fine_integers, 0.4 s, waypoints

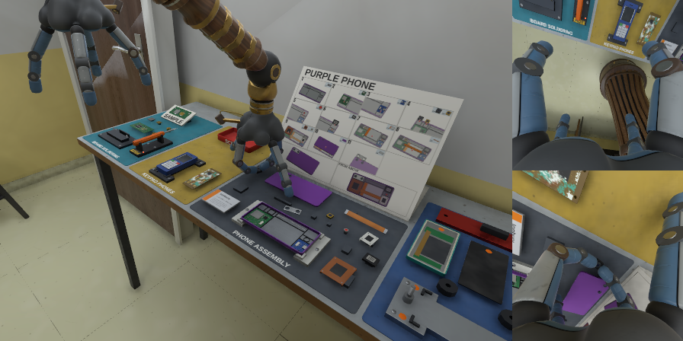R 685 -76 15, 0 1 -100, 77 -63 0, 10, tips 0 -15 163, 140 0 163, 0 15 163, -137 0 165. L 523 267 269, 0 0 -100, 61 -79 0, 195, tips 0 110 179, 110 0 179, 0 -110 179, -110 0 179. Camera -20 -267 469, 82 23 -53, 29 -96 3
68499,-7566,1488,-28343,-13418,-51,1037,0,-1505,16273,13953,2,16331,5,1492,16325,-13714,3,16460,52341,26711,26889,29697,10183,-56,19540,0,10975,17883,10978,0,17881,-2,-10982,17879,-10983,2,17879

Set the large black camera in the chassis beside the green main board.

59344,-10950,2745,-27068,-15887,-31,672,0,-1355,16155,14139,1,16147,4,1279,16203,-13725,3,16449,52310,26721,26897,29695,10181,-50,19540,0,10975,17883,10978,0,17881,-2,-10982,17880,-10983,2,17879
